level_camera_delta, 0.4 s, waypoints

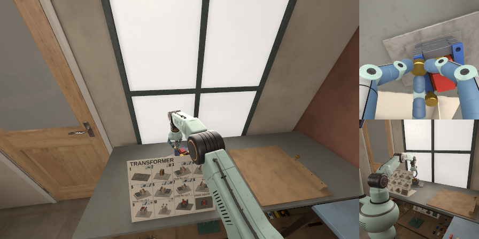R -28 620 617, 0 100 -1, 96 0 -28, 18, tips 0 -18 146, 15 8 145, -15 9 146. Base. Camera 734, 0 53 85, 100 0 0

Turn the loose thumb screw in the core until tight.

R500502500500577499485t500504498i495499498m505495497 B500500500
